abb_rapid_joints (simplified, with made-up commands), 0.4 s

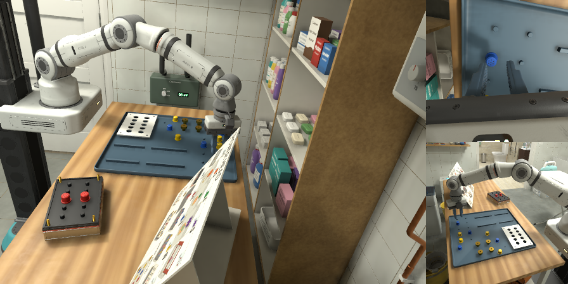R joints 25 58 53 0 69 51, 713 -300 67, 0 0 -100, -97 -25 0, 29. Torso joints 485. Base. Camera 643 -1196 614, 4 86 -50, 99 1 10
MoveAbsJ [24.7,58.4,53.1,0.1,68.6,50.9], v10, fine, tool0;
g_MoveTo 28.6;
Set_torso [484.6];
Set_base [0.0,0.0,0.0];

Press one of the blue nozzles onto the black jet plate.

MoveAbsJ [23.8,60.0,50.8,0.3,69.2,51.6], v40, fine, tool0;
